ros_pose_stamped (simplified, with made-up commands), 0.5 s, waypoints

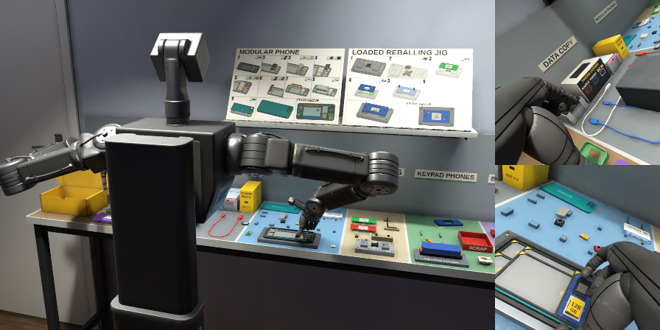R 414 -260 36, -1 37 -93, 100 1 0, 38, tips 12 4 96, 12 74 97, 6 37 62, -8 34 55, -18 33 50. L 386 421 171, 15 -30 -94, -81 51 -29, 81, tips 13 10 103, 18 -89 104, 3 -89 105, -11 -90 102, -24 -88 86. Base. Camera -995 -499 667, 92 28 -26, 29 -96 0
right_pose: {position: {x: 0.4143, y: -0.2604, z: 0.0364}, orientation: {x: -0.690, y: -0.698, z: -0.132, w: 0.137}}
right_gripper: {position: 0.0384}
right_thumb: {thumb_x: 0.0122, thumb_y: 0.0044, thumb_z: 0.0960}
right_index: {index_x: 0.0123, index_y: 0.0742, index_z: 0.0966}
right_middle: {middle_x: 0.0055, middle_y: 0.0365, middle_z: 0.0622}
right_ring: {ring_x: -0.0082, ring_y: 0.0337, ring_z: 0.0554}
right_little: {little_x: -0.0181, little_y: 0.0330, little_z: 0.0496}
left_pose: {position: {x: 0.3858, y: 0.4211, z: 0.1712}, orientation: {x: 0.467, y: -0.868, z: 0.170, w: 0.007}}
left_gripper: {position: 0.0806}
left_thumb: {thumb_x: 0.0126, thumb_y: 0.0103, thumb_z: 0.1033}
left_index: {index_x: 0.0177, index_y: -0.0890, index_z: 0.1043}
left_middle: {middle_x: 0.0033, middle_y: -0.0895, middle_z: 0.1053}
left_ring: {ring_x: -0.0105, ring_y: -0.0901, ring_z: 0.1021}
left_little: {little_x: -0.0236, little_y: -0.0879, little_z: 0.0857}
base: {forward: 0.0000, left: 0.0000, turn_left: 0.000}

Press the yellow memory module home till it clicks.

right_pose: {position: {x: 0.3854, y: -0.2624, z: 0.0407}, orientation: {x: -0.680, y: -0.706, z: -0.098, w: 0.171}}
right_thumb: {thumb_x: 0.0129, thumb_y: 0.0044, thumb_z: 0.0965}
right_index: {index_x: 0.0122, index_y: 0.0743, index_z: 0.0967}
right_middle: {middle_x: 0.0055, middle_y: 0.0366, middle_z: 0.0626}
right_ring: {ring_x: -0.0082, ring_y: 0.0335, ring_z: 0.0558}
right_little: {little_x: -0.0177, little_y: 0.0329, little_z: 0.0503}
left_pose: {position: {x: 0.3859, y: 0.4210, z: 0.1712}, orientation: {x: 0.467, y: -0.868, z: 0.170, w: 0.007}}
